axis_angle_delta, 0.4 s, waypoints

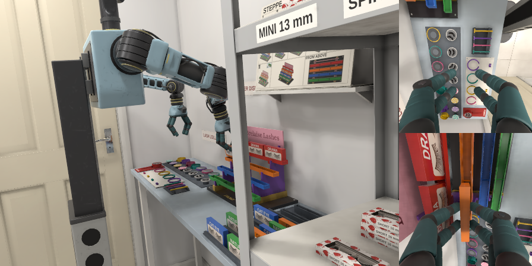R 509 61 184, 24 0 -97, -97 0 -24, 11, tips 18 -14 130, 19 13 131, -19 13 131, -19 -14 131. L 368 295 244, 1 0 -100, -100 -1 -1, 32, tips 19 24 131, 19 -24 132, -19 -25 132, -19 24 131. Base. Camera -145 -1118 451, 39 91 -14, 91 -41 -9

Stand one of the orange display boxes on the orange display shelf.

right position: 0.0 -0.1 -1.2; rotation: 0.57 -0.29 0.77 0.6; gripper: 0.0; thumb: 0.0 0.9 -0.4; index: 0.0 -1.6 -0.7; middle: 0.0 -1.5 -0.7; ring: 0.0 1.5 -0.6
left gripper: 3.2; thumb: 0.0 0.0 0.0; index: 0.0 0.0 0.0; middle: 0.0 0.0 0.0; ring: 0.0 0.0 0.0
base: 0.0 0.0 0.0
